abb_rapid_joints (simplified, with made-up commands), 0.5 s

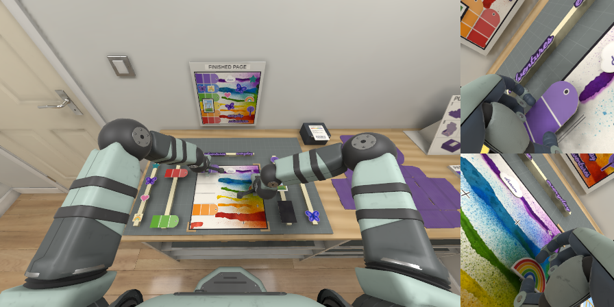R joints 100 20 49 110 48 40 -6, 486 -105 26, 0 0 -100, 100 0 0, 14, tips 14 21 91, 15 58 92, 5 37 53, -8 37 47. L joints 107 1 24 86 23 16 -2, 589 103 25, 0 -1 -100, -100 -1 0, 26, tips 14 -13 91, 14 -66 91, 5 -38 53, -8 -36 47. Torso joints 775. Base. Head 0 50. Camera 133 0 684, 64 0 -77, 0 -100 0
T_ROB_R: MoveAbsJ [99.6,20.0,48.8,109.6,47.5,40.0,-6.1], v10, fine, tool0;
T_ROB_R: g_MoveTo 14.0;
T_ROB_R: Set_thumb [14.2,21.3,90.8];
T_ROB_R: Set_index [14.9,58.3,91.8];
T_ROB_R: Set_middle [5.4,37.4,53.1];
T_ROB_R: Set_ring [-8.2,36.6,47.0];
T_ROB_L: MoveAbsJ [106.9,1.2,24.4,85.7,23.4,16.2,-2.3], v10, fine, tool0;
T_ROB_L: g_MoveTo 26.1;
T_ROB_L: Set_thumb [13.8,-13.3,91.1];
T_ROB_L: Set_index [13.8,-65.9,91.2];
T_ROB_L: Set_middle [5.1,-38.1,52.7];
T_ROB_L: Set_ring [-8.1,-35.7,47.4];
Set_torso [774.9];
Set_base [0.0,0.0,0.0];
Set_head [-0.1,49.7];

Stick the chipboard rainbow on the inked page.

T_ROB_R: MoveAbsJ [96.9,18.1,48.3,107.3,48.4,41.4,-3.3], v40, fine, tool0;
T_ROB_R: g_MoveTo 0.0;
T_ROB_R: Set_thumb [14.2,24.3,89.8];
T_ROB_R: Set_index [14.9,55.3,90.8];
T_ROB_R: Set_middle [5.4,37.5,53.8];
T_ROB_L: MoveAbsJ [104.2,0.7,23.7,83.1,22.1,16.3,-3.3], v40, fine, tool0;
T_ROB_L: g_MoveTo 10.7;
T_ROB_L: Set_thumb [12.8,-15.3,91.1];
T_ROB_L: Set_index [13.8,-62.9,91.2];
T_ROB_L: Set_middle [5.1,-37.4,53.4];
T_ROB_L: Set_ring [-8.1,-34.9,48.0];
Set_base [-0.1,-0.2,0.0];
